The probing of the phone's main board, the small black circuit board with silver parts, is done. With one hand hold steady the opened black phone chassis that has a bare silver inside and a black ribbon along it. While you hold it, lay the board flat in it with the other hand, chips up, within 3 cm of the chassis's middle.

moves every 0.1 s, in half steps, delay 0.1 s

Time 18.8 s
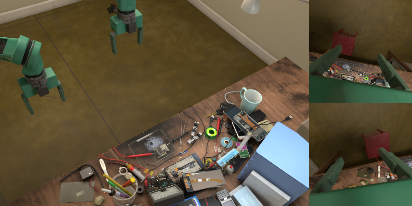C551 R412700407500600500584500555104e333660453 L480682468500600500584500555104e413645529

hold
B500504497
B501514488
B502527476
B503541464
B504552454
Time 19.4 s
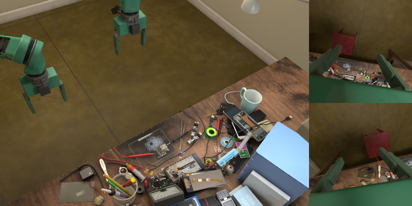C551 R414700408500600500586500551104e336661457 L485682467500600500586500551104e418645530

B505560447
B506564444
B506564443
B506562444
B505556450
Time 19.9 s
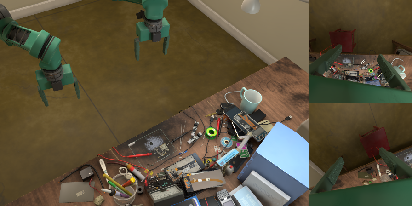C551 R425700414500600500594500533104e357661476 L506682458500600500594500533104e452645533

B504548457
B502537467
B499522479
B498509491
hold
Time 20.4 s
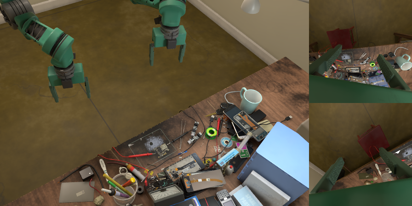C551 R432700417500600500598500521104e375660489 L518681450500600500598500521104e477645531

hold
hold
hold
hold
R505496496497492499460 L500498496500502500460
R512492493493480498460 L500498489500506500460
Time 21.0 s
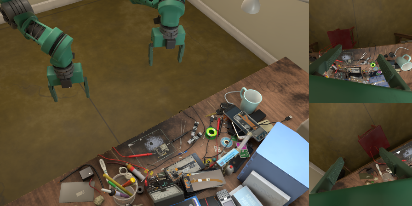C551 R432700417500600500598500521104e375660488 L518682450500600500598500521104e476645531

R522486485488464496460e503498501 L500496478500514500460e509508479
R531480481484450493500 L499496470500520500500
R538474476479436491460 L499492460500524500500
R545468474475426491460 L500492455500526500460
R549470472473422491460 L501492452500528500460
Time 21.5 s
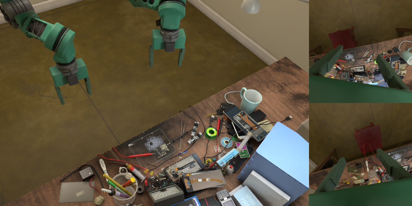C551 R439695413508599488581501559081e375660489 L518680443500600500600500506090e480645524

R551468471471422492460 L501492452500528500468
R551466471470422495460 L501492452500528500500
R549466472468422500460 L499492453498528501500
R547468473463424504460 L500492455498528501500
R547468473462426506460 L501492454500528500500
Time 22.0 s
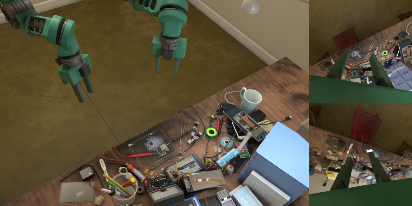C551 R451687405524593474526520595036e377660488 L517678431499600500598501482053e484642514

R547466473460428507500 L501492452499528498500
R549464472458428508500 L500490451499528498500
R548466475457428511500 L499490453498528501500
R548466475456430515500 L501490454500528500500
R547464473455432518500 L501488454500528500500
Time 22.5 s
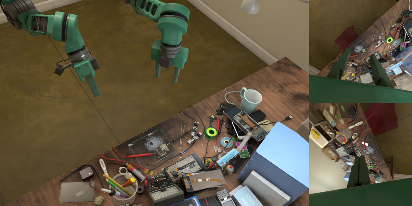C551 R462679399537585462470549582000e378660487 L517676420500600500592500460053e486639505

R548464475454432520500 L501484452500528500500
R548466475453434523500 L499484453498528501500
R548466475452436525500 L499484453498528501500
R546466475450438526500 L501482452500528500500
R546464475450438526500 L501482452500528500500
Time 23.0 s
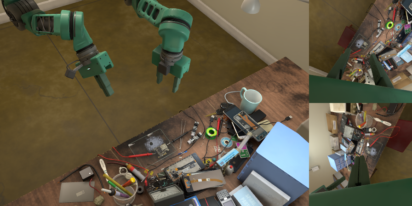C551 R476670392547575454423560520000e384657483 L517673408500600500578501437053e489633493

R546464475449440529500 L499482453498528501500
R546464475448442531500 L500482455498528501500
R547466477447442534500 L501482454499528498500
R546466475447444534500 L501482452499528498500
R542468477452450530500 L498484458500526500500
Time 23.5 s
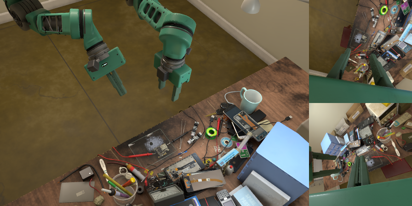C551 R486662386553568448415536461000e389654479 L517669397500600500561500421053e491628484

R536474482458458525500 L499486464500522500500
R525480488471468518500 L501490474500516500500
R516488492481478512500 L500492483498510501500
R507494495490490506500
R502500499
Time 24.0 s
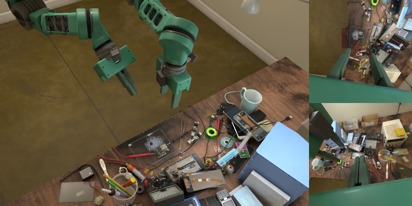C551 R494655382558562446431502428000e393651476 L517665389500600501547501412053e492623477

hold
hold
hold
R500502500 L500502500
R500508500 L500508500
R500518500e498512501 L500516500e500512500
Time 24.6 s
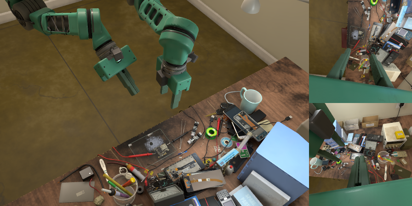C551 R495655382557561446432500427000e393651476 L517665389500600500547500412053e492623477

R500526500e500524500 L500526500e500522500
R500534500e500532500 L500534500e500532500
R500540500e498536501 L500540500e500536500
R500544500e498536501 L500542500e500538500
R500542500e498536501 L500542500e500538500
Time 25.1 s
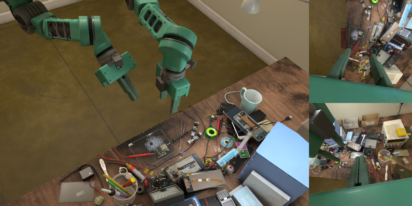C551 R495662382557561446431500427000e393657476 L517672388500600500547500412053e492629477

R500534500e500534500 L500536500e500536500
R500532500e500534500 L500532500e500534500
R500534500e500536500 L500534500e500534500
R500536500e500536500 L500536500e500536500
R500536500e500536500 L500536500e500536500
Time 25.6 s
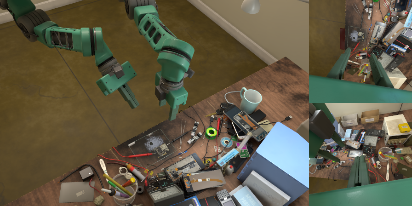C551 R495673382557561446431500427000e393667476 L517683389500600500547500412053e492640477

R500534500e500534500 L500532500e500534500
R500536500e500534500 L500534500e500534500
R500532500e500534500 L500532500e500534500
R500532500e500534500 L500532500e500534500
R500534500e500534500 L500534500e500534500
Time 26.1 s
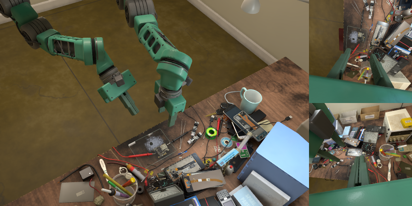C551 R495681382557561446431500427000e393674476 L517691389500600500547500412053e492647477

R500536500e500534500 L500536500e500534500
R500536500e500534500 L500536500e500534500
R500534500e500534500 L500534500e500534500
R500532500e500534500 L500532500e499532498
R500532500e500534500 L500532500e500532500
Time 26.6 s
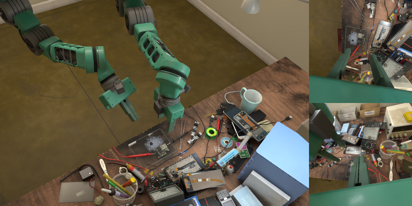C551 R495690382557561446431500427000e393683476 L517700389500600500547500412053e492656477

R500532500e500532500 L500532500e500532500
R500532500e500532500 L500532500e500532500
R500534500e500532500 L500532500e500534500
R500534500e500532500 L500534500e500534500
R500530500e500532500 L500530500e499530498
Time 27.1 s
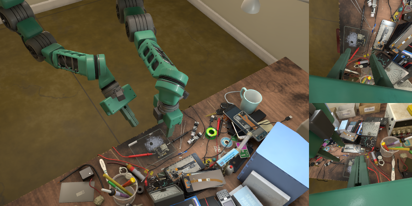C551 R495699382557561446431500427000e393693476 L517709389500600500547500412053e492666477

R500532500e500532500 L500532500e500532500
R500530500e500532500 L500528500e500530500
R500530500e500530500 L500530500e499532498
R500528500e500530500 L500530500e501530497
R500530500e500530500 L500532500e499532498
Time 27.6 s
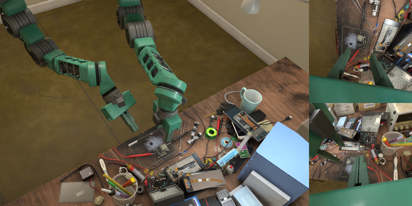C551 R495706382557561446431500427000e393699476 L517715389500600500547500412053e492672477

R498534501e500532500 L500534500e500530500
R500532500e500532500 L500532500e500530500
R500532500e500532500 L500530500e500530500
R500530500e501532497 L500530500e499532498
R500532500e500532500 L500532500e499534498
